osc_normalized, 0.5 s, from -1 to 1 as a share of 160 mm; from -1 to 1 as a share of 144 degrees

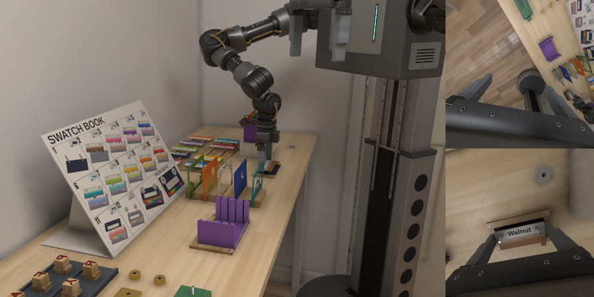R 321 -170 30, -1 0 -100, -69 -72 1, 100. L 551 350 440, 0 0 -100, 0 -100 0, 110. Base. Camera 1027 947 494, -42 -86 -30, -90 44 0

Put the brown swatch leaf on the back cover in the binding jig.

[0.002, 0.000, -0.050, 0.000, 0.000, 0.000, -0.99, 0.000, 0.000, 0.000, 0.000, 0.000, 0.000, -1.00, 0.000, 0.000, 0.000]
